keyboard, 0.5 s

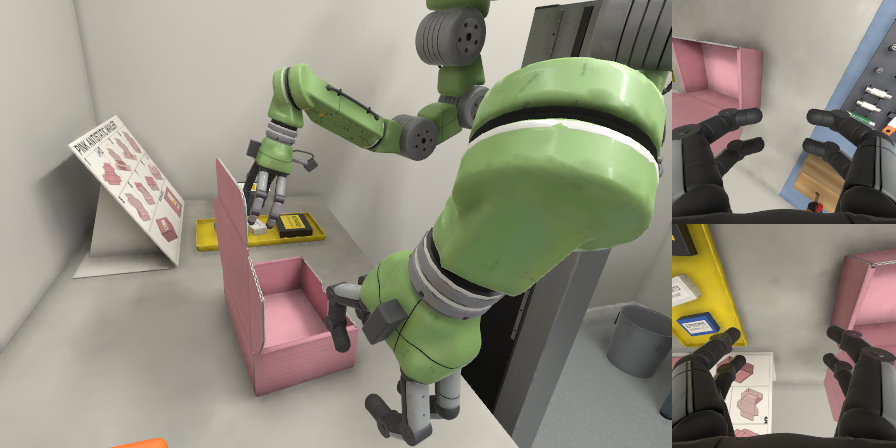R -146 272 702, -29 95 -11, 35 0 -94, 97, tips 19 -56 147, 18 56 147, -18 56 147, -18 -57 147. L 49 261 266, -23 90 37, 49 43 -76, 43, tips 19 30 130, 18 -29 130, -18 -29 131, -18 29 131. Base. Camera 410, 3 39 92, 100 -7 0

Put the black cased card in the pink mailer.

R> w3 L> d1 r1 w3 x1 B -20 -3 -9.2
